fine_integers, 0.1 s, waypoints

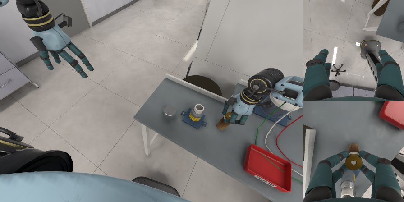R 490 -224 101, 0 0 -100, -99 -14 0, 23, tips 18 -19 132, 19 20 131, -19 20 131, -19 -20 131. L 378 389 316, 0 0 -100, 0 -100 0, 112, tips 19 66 131, 19 -66 131, -19 -66 131, -19 66 131. Base. Camera 123 22 616, 55 17 -82, 29 -96 0
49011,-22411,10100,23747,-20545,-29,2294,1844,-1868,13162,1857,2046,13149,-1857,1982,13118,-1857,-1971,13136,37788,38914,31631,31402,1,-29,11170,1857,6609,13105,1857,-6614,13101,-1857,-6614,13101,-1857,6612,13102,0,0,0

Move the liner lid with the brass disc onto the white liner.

49016,-22402,10104,23752,-20547,-29,642,1843,-1662,13139,1857,1397,13035,-1857,1371,13013,-1857,-1382,13037,37766,38876,31648,31407,1,-11,11170,1857,6609,13105,1857,-6614,13101,-1857,-6615,13101,-1857,6612,13102,12,37,1
